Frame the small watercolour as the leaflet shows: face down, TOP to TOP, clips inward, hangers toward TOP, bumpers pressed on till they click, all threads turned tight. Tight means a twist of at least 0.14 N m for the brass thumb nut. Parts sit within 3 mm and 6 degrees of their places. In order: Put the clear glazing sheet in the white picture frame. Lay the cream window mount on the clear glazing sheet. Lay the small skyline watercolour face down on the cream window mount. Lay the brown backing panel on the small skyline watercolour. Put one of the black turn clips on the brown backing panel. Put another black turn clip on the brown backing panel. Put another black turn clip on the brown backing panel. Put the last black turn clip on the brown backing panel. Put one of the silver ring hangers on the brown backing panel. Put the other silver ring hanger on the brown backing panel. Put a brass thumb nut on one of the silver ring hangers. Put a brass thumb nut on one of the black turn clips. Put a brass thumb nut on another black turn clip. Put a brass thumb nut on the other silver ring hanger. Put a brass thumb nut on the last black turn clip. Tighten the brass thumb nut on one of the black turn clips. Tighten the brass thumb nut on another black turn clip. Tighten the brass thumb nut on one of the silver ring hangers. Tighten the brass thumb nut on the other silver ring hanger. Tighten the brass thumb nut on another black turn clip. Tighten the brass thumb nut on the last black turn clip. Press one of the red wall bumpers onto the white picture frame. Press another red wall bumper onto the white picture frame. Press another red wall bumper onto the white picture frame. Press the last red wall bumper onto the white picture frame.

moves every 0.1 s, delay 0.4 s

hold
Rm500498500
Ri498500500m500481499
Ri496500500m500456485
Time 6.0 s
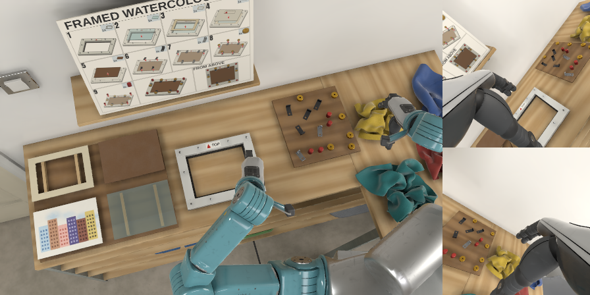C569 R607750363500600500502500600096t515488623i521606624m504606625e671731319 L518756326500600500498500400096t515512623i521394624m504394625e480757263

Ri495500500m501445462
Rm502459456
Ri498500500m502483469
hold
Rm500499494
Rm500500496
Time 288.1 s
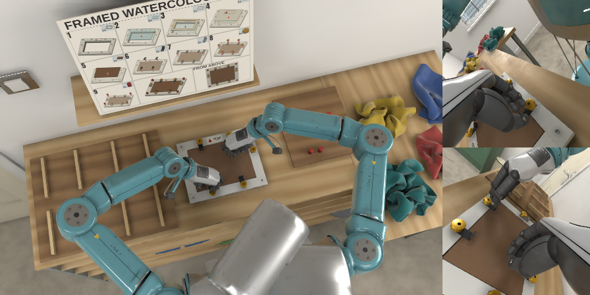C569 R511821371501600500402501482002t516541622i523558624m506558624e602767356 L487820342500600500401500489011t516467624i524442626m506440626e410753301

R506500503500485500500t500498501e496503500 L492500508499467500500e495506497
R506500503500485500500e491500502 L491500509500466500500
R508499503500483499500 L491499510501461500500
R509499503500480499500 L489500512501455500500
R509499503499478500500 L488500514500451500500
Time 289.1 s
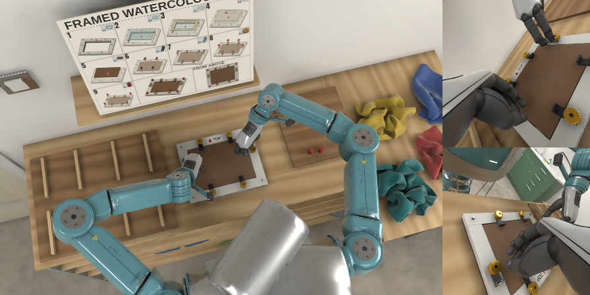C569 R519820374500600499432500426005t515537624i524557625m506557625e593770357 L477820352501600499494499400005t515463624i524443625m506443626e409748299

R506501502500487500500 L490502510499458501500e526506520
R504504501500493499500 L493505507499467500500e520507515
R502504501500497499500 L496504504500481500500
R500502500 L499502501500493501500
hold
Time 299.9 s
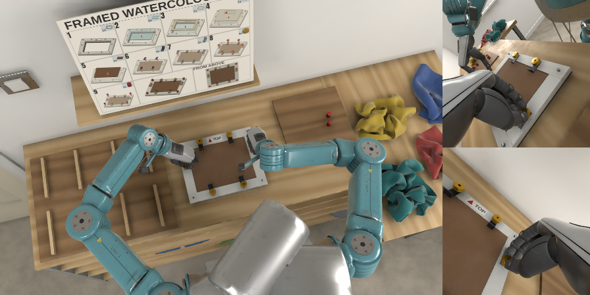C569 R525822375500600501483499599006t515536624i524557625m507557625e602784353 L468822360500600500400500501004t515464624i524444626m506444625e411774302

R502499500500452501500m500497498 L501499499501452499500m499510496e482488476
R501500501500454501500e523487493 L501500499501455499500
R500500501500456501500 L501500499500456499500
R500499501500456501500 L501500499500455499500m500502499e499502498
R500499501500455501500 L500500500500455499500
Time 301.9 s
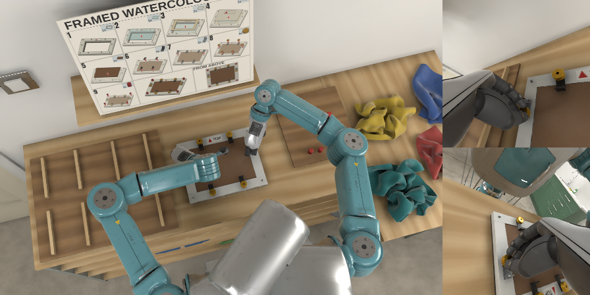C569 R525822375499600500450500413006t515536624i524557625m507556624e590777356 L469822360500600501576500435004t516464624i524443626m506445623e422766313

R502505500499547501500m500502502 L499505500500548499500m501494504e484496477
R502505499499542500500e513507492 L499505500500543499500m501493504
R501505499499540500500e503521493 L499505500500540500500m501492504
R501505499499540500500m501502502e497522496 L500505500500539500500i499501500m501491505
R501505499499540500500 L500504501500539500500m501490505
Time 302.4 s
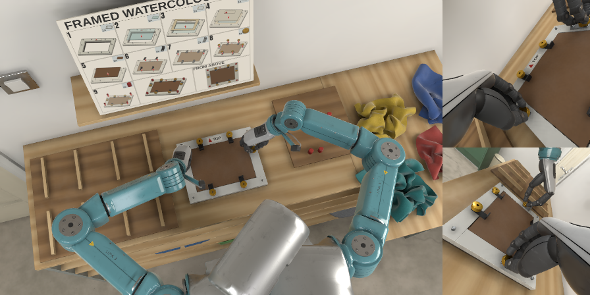C569 R525822375500600501400500498005t515537624i524557625m506556624e614778350 L468822360500600499484499401004t515464624i524442625m506446623e404762295

R500505499499539500500 L500504501499539499500m501490505e506523510
R500506499499544500500m500502502 L500505502499544499500i500501500m501489505e512535516
R500506499499552500500 L500505501500552500500m501489505e521530526
R500502499499543501500 L500502501500543499500m501488505
R500498499500521501500 L501497501499522499500
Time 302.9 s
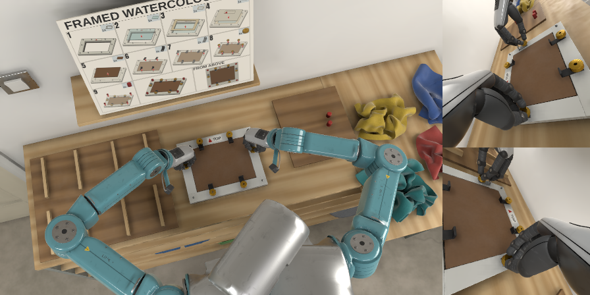C569 R525822375500600501424499565005t515537624i524557625m506557625e615785348 L468822360499600500422500437004t515464624i524443625m506446624e403761293

R501496499500492500500m500503502 L501495500500492500500m501488505
R501496499500465500500e528496492 L501496500500465501500m500492503
R501496500500452500500m500499499e536495489 L500497500500453500500i500499500m499504498
R501498500500453501500e530493490 L500498500500453499500m499508496
R500499501500456501500 L500500499500456499500m500508496
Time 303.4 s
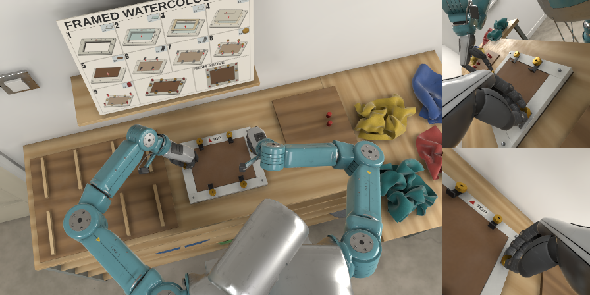C569 R525822375500600500482499598005t515537624i524557625m506557626e602789351 L468822360500600500400500500006t515464624i524443625m507441626e410771302

R500499501500458501500m500499499e515483498 L501500499500458499500m500504498e495486491
R500499501500460501500e508480501 L501500499500460500500
R500499501500461501500 L501500500500461500500m500501500
R500500501500458501500 L501500501500458500500
R500500501500453500500 L500501501500452500500
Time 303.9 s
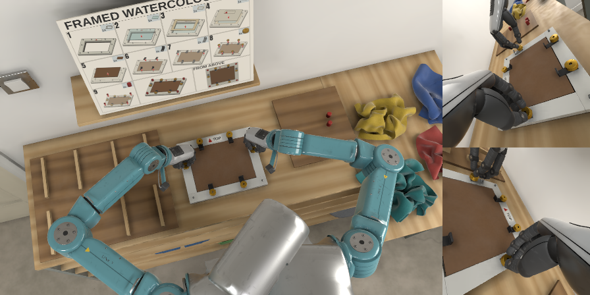C569 R525821374501600500421501561005t515537624i524557625m506558626e615785347 L468821360499600499425499434007t515464624i524443625m506441626e402765292

R500500501501448500500 L501500501501447500500e523502531
R499500501501444500500 L501500501501443500500
R499500501500441500500 L501500501500441500500
R499502500500439500500e441490513 L501502501499439500500e543501541
R499504500500444500500 L501504500499444501500e543491534
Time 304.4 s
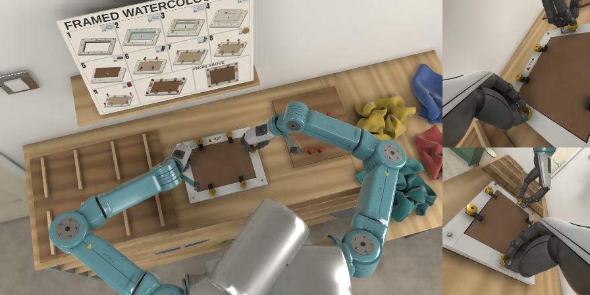C569 R526820375500600500401500489005t515537624i524557625m506557625e613781350 L468821360500600499492499400006t515464624i524443625m507443625e405764296

R500507500501466499500 L500506500499466502500e528493520
R500509500501493499500 L500508500499493501500e507499505
R501507500501525499500 L500506499500525500500e484497489
R501505501500549499500m500501501 L500506499500549500500m500499501e467493475
R501505501500559499500t500499500 L500505499499559500500e460493466
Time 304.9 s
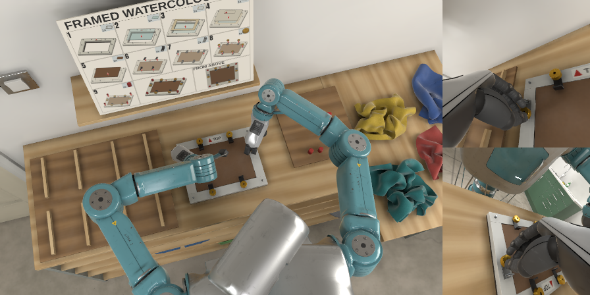C569 R525821375498600500459499409005t515537624i524557625m506557625e587778356 L469821360501600500582499443006t515464624i524443625m507443625e424764315

R502505501500561499500m500501502 L500504499499561500500m500496503e459496460
R502505500499559500500m500502502 L499504499499559500500i500501500m500495503e465498461
R502505500499555500500t499499500 L499504499500556499500m500494504e474497466
R501505500499548501500m500502502 L499504500500549499500m501493504
R501505500499542501500 L499504500500542499500m501492504
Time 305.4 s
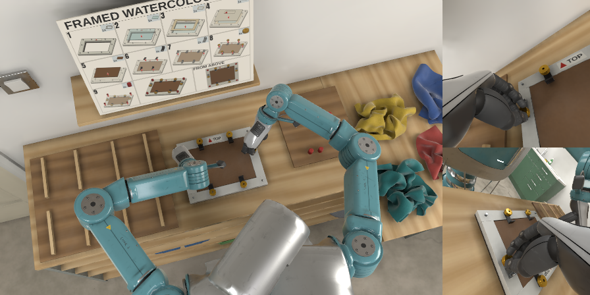C569 R525822375499600501423500437005t515537624i524557625m506556624e600781354 L469823360500600500548500412004t515464624i524442625m506446623e415761308

R501505500499539500500t500501500 L499505500499539500500m501492504
R501505499499538500500m500503502 L499505501499538500500m501491505
R501505499499538500500m500503503 L499505501500537499500m501490505
R501505499499538500500m500504503 L500504501500537499500e503523507
R501505499499540500500 L500504502500540500500i500501500m501489505e506537510
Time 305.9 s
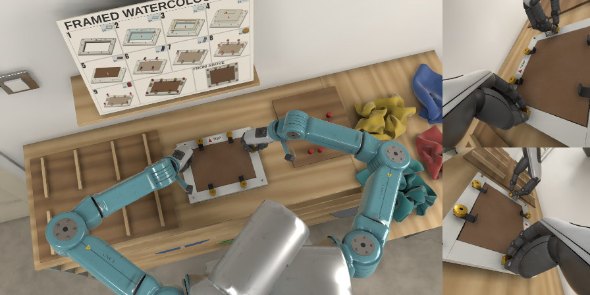C569 R525822375499600501403499524006t515536624i524557625m506556624e617780348 L468822360500600500458500409004t515464624i524442626m506446624e403758293

R500506499499547500500 L500505502500548500500m501489505e515540519
R500506499499549500500 L500505502500550499500m501488505
R500505500500533500500 L500505501499533498500m501488505
L501504501m501487505
R501505499m501505503
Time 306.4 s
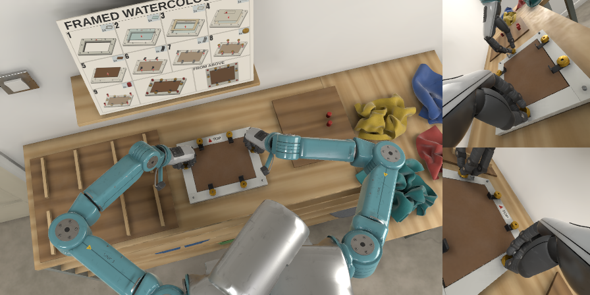C569 R525822375500600501440499580005t515537624i524557625m506556625e613782349 L468822360499600500410499456004t515464624i524443625m506446624e404765295

Lm501487506
L501505501
Li500499500
R500504500 L501504501m501487505
R500499500 L500499501
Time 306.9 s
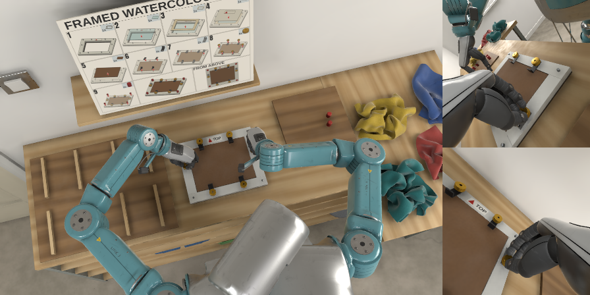C569 R525822375500600501483499598005t515537624i524557625m506556625e602785352 L468822360501600500400501501005t515464624i524444626m506444625e410772302

R501494500499495501500 L500494501500496500500m501487505
R501495500499476501500 L501495501500476501500
R501497500500457501500m500499499 L501497500500456501500m499505498
R501499500501452501500m499497498 L500499499501451499500m499510496
R500500500501455501500e526489491 L500500500501455499500m499510496e486486480
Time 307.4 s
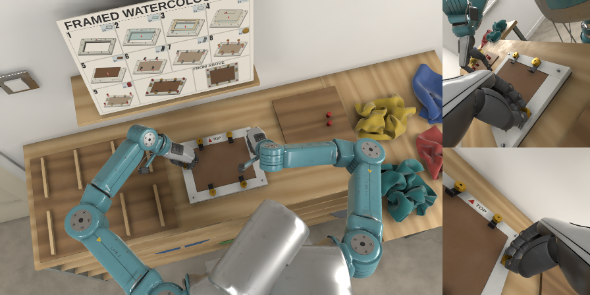C569 R525822374501600501483499598005t515537624i524557625m507557626e602785352 L468822360500600500400500501007t515464624i524443626m507440627e410772302

R500500501500457501500 L501500500500458499500
R500500501500457500500m500499499e509488498 L501500499500458499500e497497495
R500500501500457500500 L501500499500457499500
R500500501500456501500 L500500500500455500500
R500500501500452501500 L501500501500451500500
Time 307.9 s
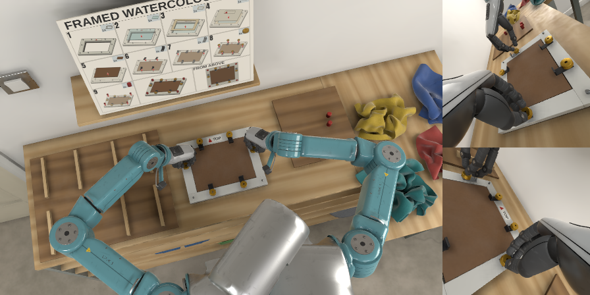C569 R525821374500600501426500568006t515537624i524557625m506558626e615781348 L468821360499600500420499440007t515464624i524443626m506440626e402767292

R500500501500448500500 L501500501500448500500
R499500501500444500500 L501500501500444500500e530504537
R499500501500440500500 L500501501500441501500
R499502500500439500500e443491514 L501502501500439501500e544499542
R499503500501441499500 L501504500499441501500e545484538
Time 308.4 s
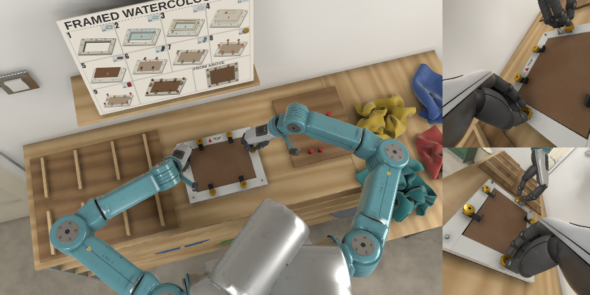C569 R526820375500600501400500493005t515537624i524557625m506557625e614779350 L469821360500600499488499401006t515464624i524443626m506442626e404768295

R499506500501461499500 L500505500499461501500e532480524
R500508499501487499500 L500507500500486501500e513486509
R501507499501519499500 L500507500500519501500e490486493
R502505500500545499500 L500506499499545500500
R502505501500558499500 L500505499499558500500
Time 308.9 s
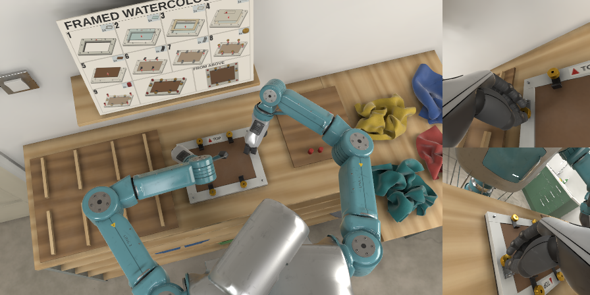C569 R525821375499600500456499410005t515537624i524557625m506557625e588777357 L469821360501600500580499440006t515464624i524443626m506442626e423767314

R502505501499561499500t501500500m500501502 L500505499499561500500m501497502
R502505501499559500500m500501502 L499505499499559500500i500501500m501496503
R502505500499555500500 L499504499499555500500m501495503
R502505500499549500500m501502502 L499504499500549500500e481496474
R502505499499543501500 L499505500500543499500m501493504e489494483
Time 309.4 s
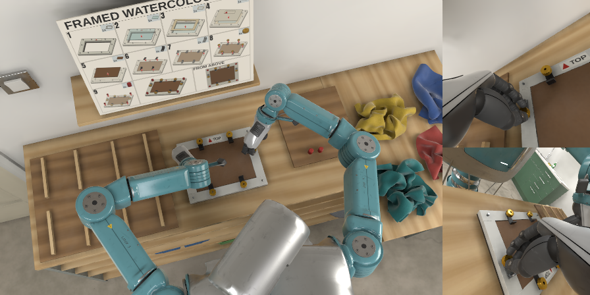C569 R525822375499600501425500433005t514537624i524557625m506556624e599779355 L469823360500600500552500415004t515463624i524443626m506446623e416760308

R502505499499539500500e509512493 L499505500499539499500m501492504
R501505499499537500500m500502502e500523494 L499504500499538499500
R501506499499537500500m500502502e494521497 L499504501500537500500i500501499m501491505
R501505499499538500500 L500504501501537500500m501490505e502520505
R501505499499539500500 L500504502500539499500t500501500i499501499e505535509
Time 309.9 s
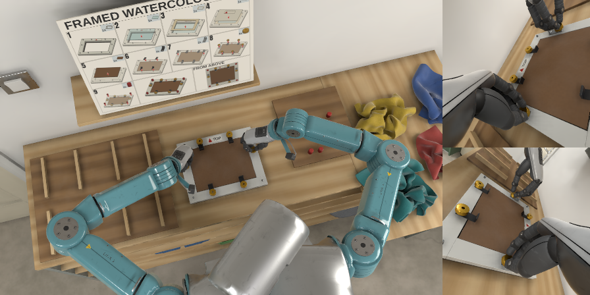C569 R525822375500600501402499521005t515537624i524557625m507556625e617779348 L468823360500600500462500407003t515463624i524442626m506446623e403758293

R500506499499545500500m500502502 L499505502499546499500m500490505e513542517
R500506499499551500500 L500504502500552500500m500489505e522532527
R500502499499539500500 L501501502500539499500i500501500
R500497499m500503502 L501496501500516499500t500499500m501488505
R501496499500486500500 L501495500500486500500m501488505
